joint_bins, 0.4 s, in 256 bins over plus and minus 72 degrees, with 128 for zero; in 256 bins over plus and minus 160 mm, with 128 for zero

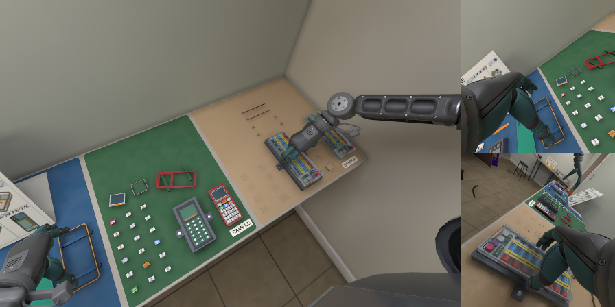R joints 18 81 -55 101 118 -50 -97, 350 -375 863, 2 1 -100, 1 100 1, 73, tips 14 4 124, 24 91 125, 6 92 125, -10 43 56. L joints -31 46 9 142 26 -71 32, 368 312 980, 0 1 -100, -100 0 0, 96, tips 15 12 123, 21 -106 124, 4 -106 125, -13 -107 122. Torso joints 452. Base. Camera 184 50 1499, 39 -30 -87, -51 -86 7

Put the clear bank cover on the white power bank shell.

128 128 128 128 128 128 128 217 128 122 128 128 132 128 128 133 128 128 128 129 128 128 128 128 128 128 128 255 128 128 128 128 128 128 128 128 128 128 128 128 128 128 128 128
